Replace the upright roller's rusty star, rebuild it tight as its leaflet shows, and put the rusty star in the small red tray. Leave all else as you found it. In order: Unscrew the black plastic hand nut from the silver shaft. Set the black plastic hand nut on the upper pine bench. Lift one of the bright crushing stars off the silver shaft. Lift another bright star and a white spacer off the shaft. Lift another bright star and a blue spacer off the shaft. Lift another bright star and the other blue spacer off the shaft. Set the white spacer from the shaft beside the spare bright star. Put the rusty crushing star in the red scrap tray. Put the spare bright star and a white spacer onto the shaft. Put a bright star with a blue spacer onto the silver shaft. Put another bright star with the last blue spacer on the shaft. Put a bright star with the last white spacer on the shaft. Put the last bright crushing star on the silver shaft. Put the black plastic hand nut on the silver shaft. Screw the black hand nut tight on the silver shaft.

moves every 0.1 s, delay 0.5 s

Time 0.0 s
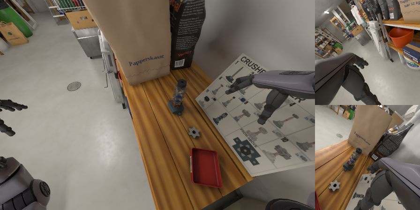C557 R567567293500600500464500593096t515488623i526605624m505606625r484606622l460602603e644556249 L362594293500600500536500407096t515512623i526395624m505394625r484394622l460398603e399609231

hold
R500498500e500498500 L500498500
R500494500e500494500 L500494500e500494500
R500487500e500488500 L500488500e500488500
R500481500e500480499 L500482500e500482500
R500476500e501470492 L500476500e500477501
R500474500e501463486 L500474500e500475503
R499476500e500469491 L500476500e500477502
R499478500e500476497 L500478500e500478501
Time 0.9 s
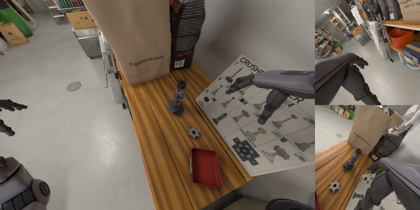C557 R567565293500600500464500593096t515488623i526605624m505606625r484606622l460602603e644554248 L362592293500600500536500407096t515512623i526395624m505394625r484394622l460398603e399607231

R500479500e500479500 L500478500e500479501
R500480500e500481501 L500479500e500480500
R500481500e500481501 L500481500e500480500
R500481500e500482501 L500481500e500481499
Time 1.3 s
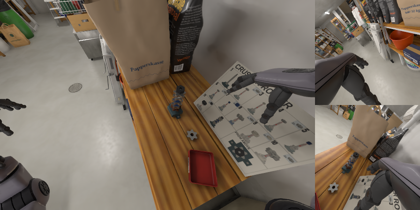C556 R572559294500600500463500593096t515488623i526605624m505606625r484606622l460602603e650544246 L367586293500600500537500407096t515512623i526395624m505394625r484394622l460398603e404602232

R500480501e500481501 L500481500e500480500
R500480500e500481502 L500481500e500480499
R500479500e500479500 L500479500e500479500
R500480500e500479500 L500479500e500479500
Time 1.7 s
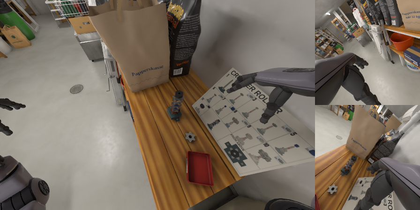C556 R567563293500600500464500593096t515488623i526605624m505606625r484606622l460602603e645548244 L363590293500600500536500407096t515512623i526395624m505394625r484394622l460398603e399606232

R500481500e500481501 L500480500e500480500
R500481500e500481501 L500481500e500481500
R500482500e500484504 L500482500e500481499
R500486500e499498516 L500486500e500484497
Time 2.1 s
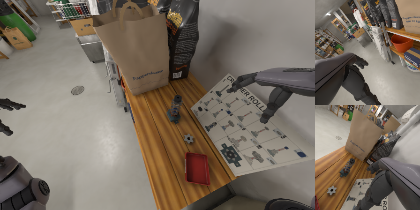C556 R565559293500600500465500594096t515488623i526605624m505606625r484606622l460602603e642545243 L361587296500600500535500406096t515512623i526395624m505394625r484394622l460398603e397603234

R500492500e499503515 L500493500e500491497
hold
hold
R500500500 L500499500
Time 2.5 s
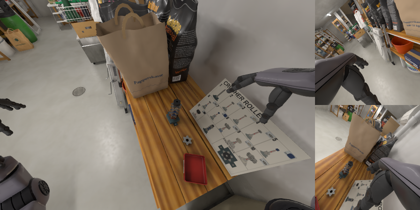C557 R568562294500600500465500594096t515488623i526605624m505606625r484606622l460602603e645548245 L364589295500600500536500407096t515512623i526395624m505394625r484394622l460398603e400605233

hold
hold
B498503499
B493511498
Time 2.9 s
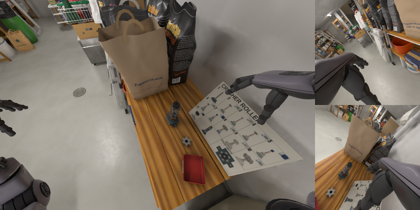C556 R567564296500600500465500594096t515488623i526605624m505606625r484606622l460602603e644553252 L363592297500600500536500407096t515512623i526395624m505394625r484394622l460398603e399607235

B485521496
B478531495
B472540493
B468547492
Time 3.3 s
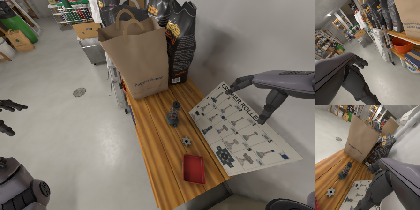C556 R567564296500600500465500594096t515488623i526605624m505606625r484606622l460602603e644553251 L363591297500600500536500407096t515512623i526395624m505394625r484394622l460398603e399607235

B465552491
B463554490
B464553490
B466550491
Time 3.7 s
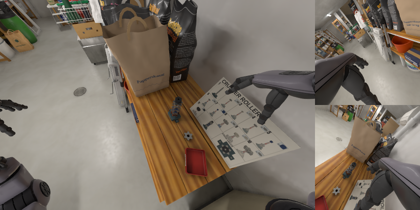C557 R561570293500600500465500594096t515488623i526605624m505606625r484606622l460602603e638559248 L357598294500600500536500407096t515512623i526395624m505394625r484394622l460398603e392613232

B470544492
B475537493
B480529495
B487518497
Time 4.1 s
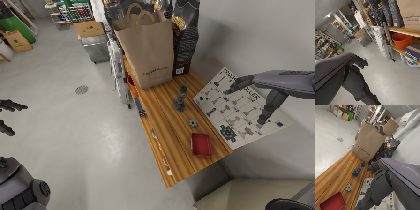C556 R564566288500600500465500594096t515488623i526605624m505606625r484606622l460602603e641554243 L360593291500600500535500406096t515512623i526395624m505394625r484394622l460398603e395608228

B495508498
hold
hold
hold
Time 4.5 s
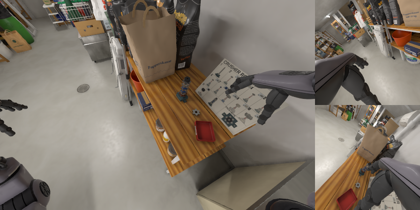C556 R564564292500600500464500593096t515488623i526605624m505606625r484606622l460602603e641553248 L360591293500600500536500407096t515512623i526395624m505394625r484394622l460398603e396607231

hold
hold
Rm500499500
Rm500488501r501494501l500499500
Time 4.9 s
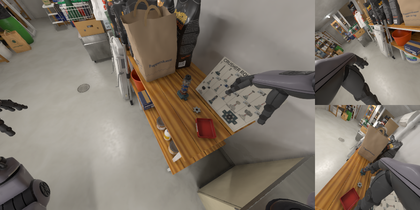C556 R569567293500600500462500593096t515488623i526605624m505606625r484606622l460602603e647556250 L364594289500600500538500408096t515512623i526395624m505394625r484394622l460398603e402610228

Rm500457488r503467498l504482506
Rm500442464r505439474l510452499
Ri500499500m500457455r504446453l512439473
Rm500481466r502472451l508459454
Rr500494471l502485460
Ri500501500m500498493r500499489
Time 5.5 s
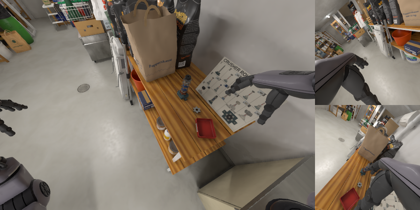C556 R568567293500600500462500593094t515488623i526605624m505588624r485594623l461597605e647556250 L364594289500600500538500408096t515512623i526395624m505394625r484394622l460398603e402610227

Rm500500496r500500496l500500494
R500500501r500500498
R499499505501502502500
R499496512502506505500
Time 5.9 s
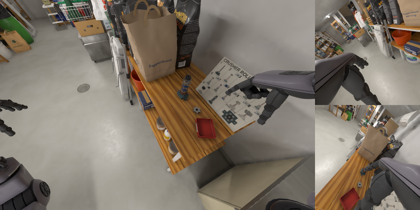C556 R568567293500600500462500593071t515488623i526604625m505544579r489540570l473537566e647556250 L364594289500600500538500408096t515512623i526395624m505394625r484394622l460398603e402610227

R498492522504511509500
R498489532506516513500
R500485542508519517500
R503481551510522521500
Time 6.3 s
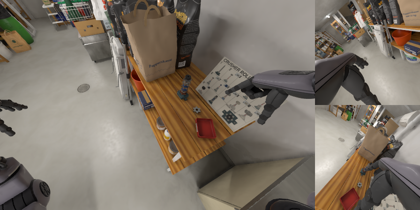C556 R568567294499600501463499593072t515488623i526605625m505544575r489540566l473537560e647556250 L364594289500600500538500408096t515512623i526395624m505394625r484394622l460398603e402610227

R507477557512524524500
R512473563515525526500
R519469567517525527500
R525466566519523528500
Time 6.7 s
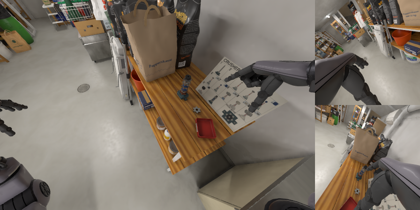C556 R567562307482598510486487598072t515488623i526605625m505544575r489540566l473537560e647554249 L364594289500600500538500408096t515512623i526395624m505394625r484394622l460398603e402610227

R530463564522520529500
R532463558523516528500
R533463552523512526500
R532466543522506523500
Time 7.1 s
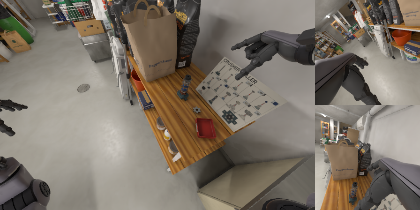C556 R571551334456581538528472592071t515488623i526605625m505544575r489540566l473537560e646549248 L364594289500600500538500408096t515512623i526395624m505394625r484394622l460398603e402610227

R529470536520501520500
R525475529517497517500
R519481522513493513500
R515488517510490511500
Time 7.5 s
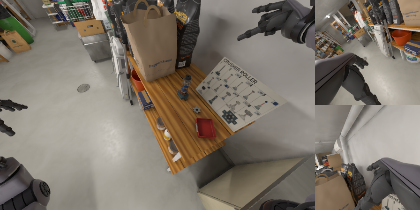C556 R583534361443544569561466572071t515488623i526605625m505544575r489540566l473537560e644544249 L364594289500600500538500408096t515512623i526395624m505394625r484394622l460398603e402610227

R512493513506489509500e495494507
R509498509502489507500e495492505
R507502507500489505500
R505504505498491503500
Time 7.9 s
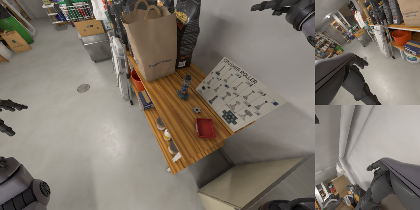C556 R593522374432510573566466567071t515488623i526605625m505544575r489540566l473537560e640538251 L364594289500600500538500408096t515512623i526395624m505394625r484394622l460398603e402610227

R504505504496492502500
R503505503496494501500
R502504502497496501500
hold
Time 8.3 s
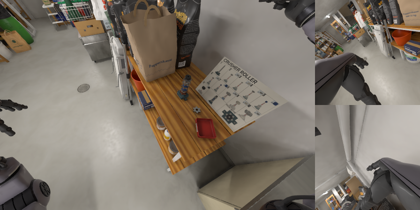C556 R596520378420499560558469576071t515488623i526605625m505544575r489540566l473537560e638535254 L364594289500600500538500408096t515512623i526395624m505394625r484394622l460398603e402610227

R500501501
hold
R500500500
hold
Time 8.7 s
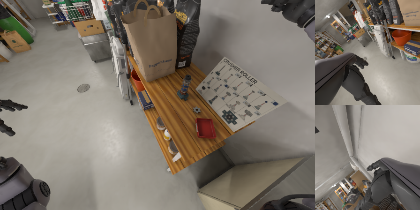C556 R597522379415500552550474583071t515488623i526605625m505544575r489540566l473537560e636533255 L364595289500600500538500408096t515512623i526395624m505394625r484394622l460398603e402610227

hold
R499501499499499502500
R499502498499498504500
R498503497499496508500
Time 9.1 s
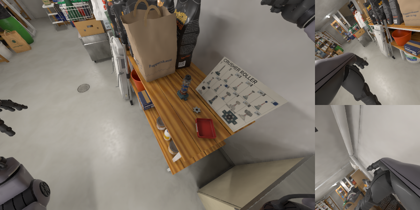C556 R597522379415500552550475583071t515488623i526605625m505544575r489540566l473537560e636533255 L364594289500600500538500408096t515512623i526395624m505394625r484394622l460398603e402610227

R497504496498494513500
R496505494497491517500
R495504492497489520500
R494503490498487524500
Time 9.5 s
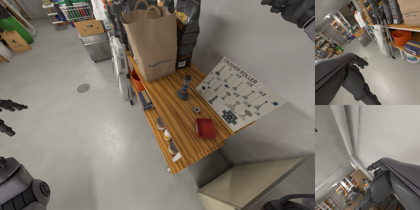C556 R597523379414498551550477584071t515488623i526605625m505544575r489540566l473537560e637534255 L364594289500600500538500408096t515512623i526395624m505394625r484394622l460398603e402610227

R494502488498485528500
R494500486498482531500
R495497484499480534500
R498495483500478537500
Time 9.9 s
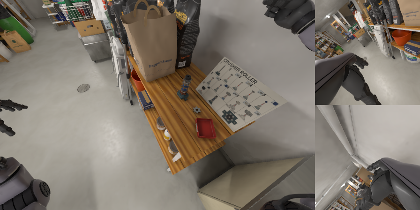C556 R595524376411479541543492590071t515488623i526605625m505544575r489540566l473537560e640541256 L364594289500600500538500408096t515512623i526395624m505394625r484394622l460398603e402610227

R501493481501475541500
R506491479503473543500
R512492479505472545500
R518494480507472546500
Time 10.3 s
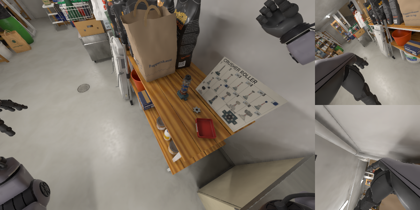C556 R593522370421442521519509598071t515488623i526605625m505544575r489540566l473537560e643557258 L364594289500600500538500408096t515512623i526395624m505394625r484394622l460398603e402610227

R523498481509471548500
R528505484512470550500
R530513488513471551500
R530523493514470553500
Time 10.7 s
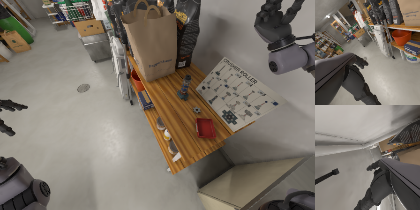C556 R597517360469405496474505596071t515488623i526605625m505544575r489540566l473537560e642578264 L364595289500600500538500408096t515512623i526395624m505394625r484394622l460398603e402610227

R528532499516471553500
R522542505516474553500
R512550512516475554500
R499555517514478552500
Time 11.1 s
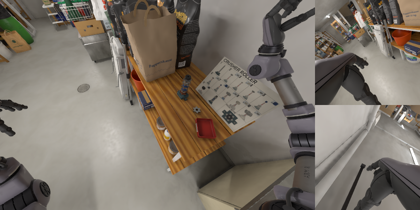C556 R612518353544411486447462576071t515488623i526605625m505544575r489540566l473537560e631600272 L364595289500600500538500408096t515512623i526395624m505394625r484394622l460398603e402610227

R486559522513479552500
R473560524511481551500
R459558525509482549500
R445554524507483547500
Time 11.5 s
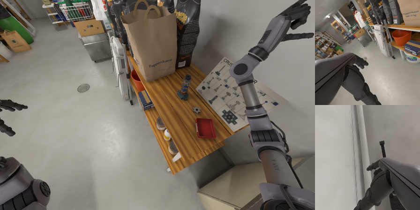C556 R623538356596471503473414544071t515488623i526605625m505544575r489540566l473537560e609617281 L364595289500600500538500408096t515512623i526395624m505394625r484394622l460398603e402610227

R437547519504486543500
R432540513501488539500
R429535505498491534500
R433530497496494528500
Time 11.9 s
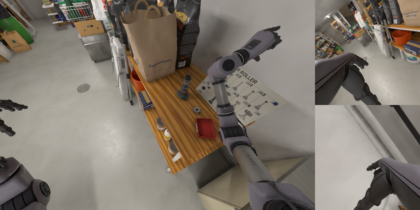C556 R612566367585541532532410530071t515488623i526605625m505544575r489540566l473537560e582624289 L364595289500600500538500408096t515512623i526395624m505394625r484394622l460398603e402610227

R439526490495496523500
R449522484494499518500
R456520480493501514500
R463517479493502511500
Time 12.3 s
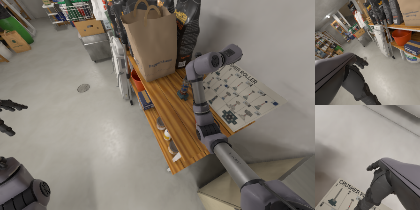C556 R582585372543578545570440538071t515488623i526605625m505544575r489540566l473537560e557624290 L364595289500600500538500408096t515512623i526395624m505394625r484394622l460398603e402610227

R470514480494502508500
R477510482494502506500
R482508486495502504500
R488505490497502503500
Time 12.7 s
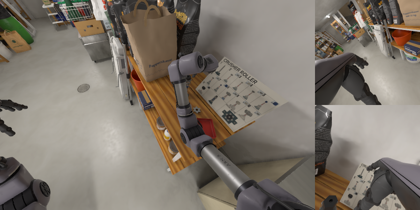C556 R558596366518590539583465543071t515488623i526605625m505544575r489540566l473537560e539624285 L364594289500600500538500408096t515512623i526395624m505394625r484394622l460398603e402610227

R493504494498501502500
hold
hold
hold
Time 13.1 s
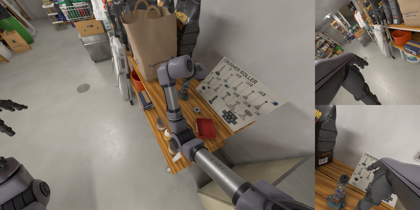C556 R547601357510594531587477543071t515488623i526605625m505544575r489540566l473537560e531623281 L364594289500600500538500408096t515512623i526395624m505394625r484394622l460398603e402610227

hold
R502502506498498500500t500502501i500498501
R504505513496496501500t500505501i500495501
R507508523493493501500t500508501i499492501
R509512531491490501500t500510501i499491500
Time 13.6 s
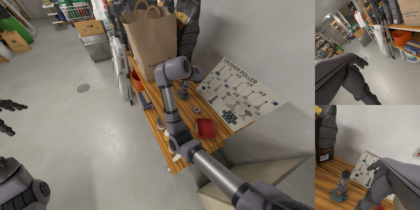C556 R545602356509595530588479543071t515488623i526605625m505544575r489540566l473537560e529623280 L364594289500600500538500408096t515512623i526395624m505394625r484394622l460398603e402610227

R511513536489488502500t500511501i499490500
R511514538489487502500i499490500
R511514538489488502500t500504499i499490500
R510514535490489502500t500502498i499490500
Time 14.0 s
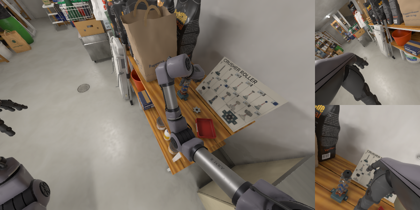C556 R547604361506597524585482549065t515492624i525599626m505544575r489540566l473537560e533622284 L364595289500600500538500408096t515512623i526395624m505394625r484394622l460398603e402610227

R508509527493491501500t500505499i500496500
R505506516496494501500t500508500i500496500
R502504508t500503500i500495499m500500499
R501501504500499500500t500515499i498481497m500500497r500500498l500501498
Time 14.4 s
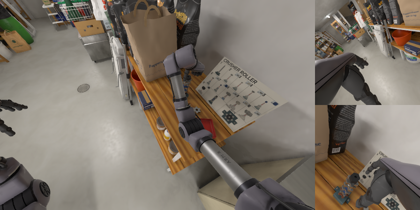C556 R551610376502600508576494565046t515503625i524586626m505544575r489540566l473537560e542614293 L364595289500600500538500408096t515512623i526395624m505394625r484394622l460398603e402610227

R500500501t499500500i500501500m500500499r500500499l500501500
Rt500501500m500500501r500500501
Rt500498500i501508501r500500501l500500501
Rt501500500i500503500
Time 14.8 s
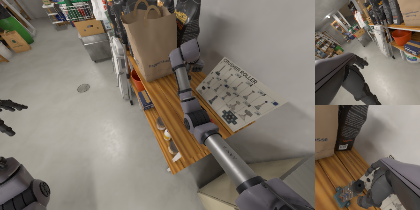C556 R553613384500600500569500572037t515510625i523579625m505544575r489540566l473537560e545608298 L364595289500600500538500408096t515512623i526395624m505394625r484394622l460398603e402610227

Rt500500499
Rt500499500
R500502500t500499500i500501500
R500509501t500498500i500502500
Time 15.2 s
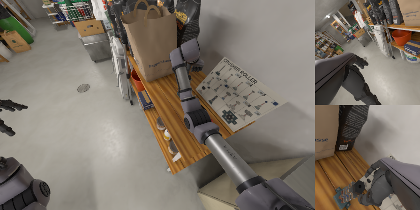C556 R553613384500600500569500572033t515514624i523579625m505544574r489540566l473538560e545608298 L364594289500600500538500408096t515512623i526395624m505394625r484394622l460398603e402610227

R500517501t500502500i500498500
R501520500t500505500i500495500m500500499
R501518500t501516498i499485498m500500497r500500498l500500498
R500511500t500501500i500499500m500499500r500499500l500499500
Rm500500501r500500501
Rt499493501i500507501r500500501l500500501
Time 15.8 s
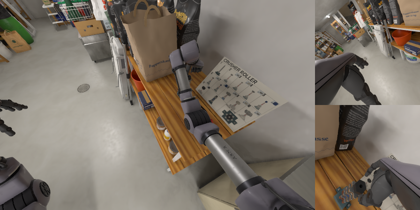C556 R553617384500600500569500572034t515512624i524580625m505544574r489540566l473538560e546610297 L364594289500600500538500408096t515512623i526395624m505394625r484394622l460398603e402610227

Rt500500501i500499500
Rt500505500i500496500
Rt500506500
Rt500506499i500496500
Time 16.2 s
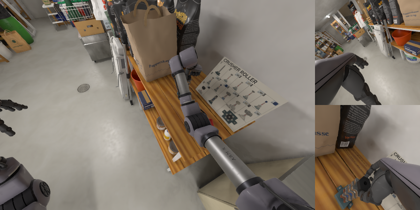C556 R553622384500600500569500572026t515518624i523575625m505543574r489540566l473537559e546612296 L364594289500600500538500408096t515512623i526395624m505394625r484394622l460398603e402610227

Rt500504500i500496500
Rt500504500i500496500
Rt500499500i500496500
Rt500507498i499493498
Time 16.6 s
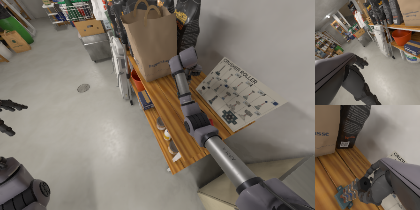C556 R553622384500600500569500572024t515520624i523573625m505544574r489540566l473538560e546612296 L364594289500600500538500408096t515512623i526395624m505394625r484394622l460398603e402610227

Rt502524493i498478493m500500497r500500497l500500498
Rt504538486i497466485
Rt505540484i497463482m500500497r500500497l500500497
Rt506540483i497462481m500500497r500500497
Rm500500497r500500497l500500498
Rt507540483m500500497r500500497l500500498
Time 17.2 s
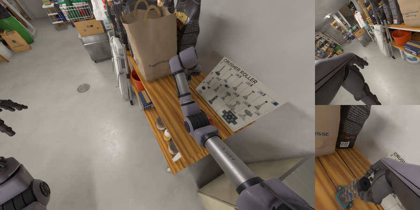C556 R553622384500600500569500572018t515523624i522569625m505544574r489540565l473538559e546612296 L364595289500600500538500408096t515512623i526395624m505394625r484394622l460398603e402610227

R501500500m500500497r500501497l500500498
R501500500500498500500
R501500500500492500500m500500497r500501498l500501498
R501500500500485500500
